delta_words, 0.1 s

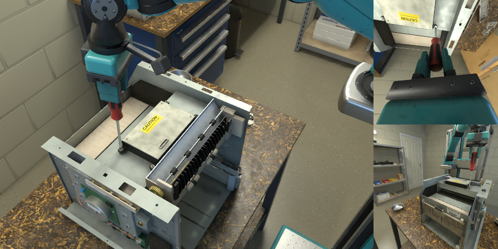R -141 447 505, -8 100 -1, -21 -3 -98, 27. Camera 941, 0 73 68, 100 0 0

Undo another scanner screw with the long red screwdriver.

R right 1 up 4 tipnear 1 cw 2 close 10
